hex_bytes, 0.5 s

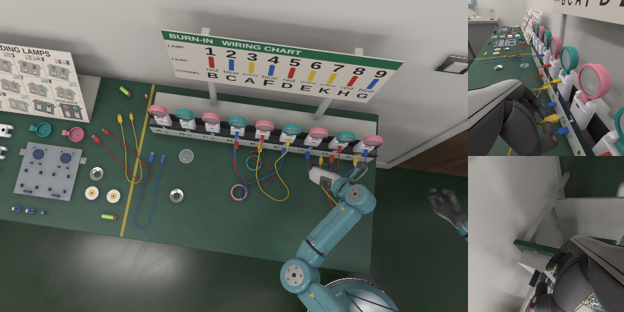R 696 1241 199, -47 -39 79, -39 89 21, 12, tips 17 28 107, 17 66 108, 6 44 75. L 293 1203 278, 17 77 61, 99 -14 -9, 1, tips 17 -34 106, 18 -56 108, 6 -45 63. Base. Camera 1357, 1 97 24, 100 -1 0

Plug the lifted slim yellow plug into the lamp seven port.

800800800800800800E158008008008008008008008008008656EA95388F7F784FFFF8097D67E48098217ED800800800800800800
